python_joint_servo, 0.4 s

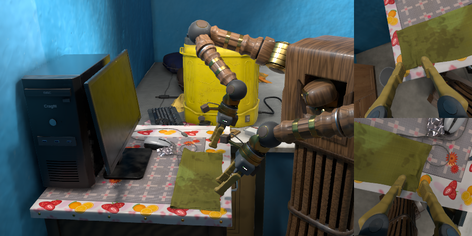R joints 123 51 35 142 -118 -72 137, 343 -288 66, 27 -26 -93, -70 -72 0, 32. L joints 97 15 65 96 61 37 -127, 525 -61 65, 42 -45 -79, -74 -68 0, 38. Torso joints 322. Camera 1169 595 645, -56 -74 -37, -79 61 -4
right.servo_j([2.154, 0.886, 0.616, 2.485, -2.062, -1.259, 2.388])
right.gripper.move(0.032)
left.servo_j([1.685, 0.261, 1.135, 1.672, 1.061, 0.645, -2.220])
left.gripper.move(0.038)
torso.move(0.322)

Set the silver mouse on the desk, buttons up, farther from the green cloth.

right.servo_j([2.200, 0.897, 0.622, 2.495, -2.013, -1.269, 2.359])
left.servo_j([1.713, 0.293, 1.141, 1.748, 1.046, 0.673, -2.183])
